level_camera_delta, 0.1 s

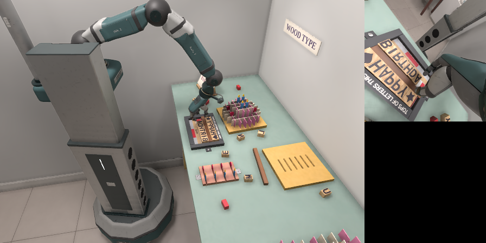R 49 767 902, 20 96 19, -95 23 -20, 24, tips 15 19 124, 15 73 125, 7 44 74. Base. Camera 824, -4 66 75, 100 5 0

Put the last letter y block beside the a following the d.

R499487518505479485499t500501500i500500499m499500499 B500500500
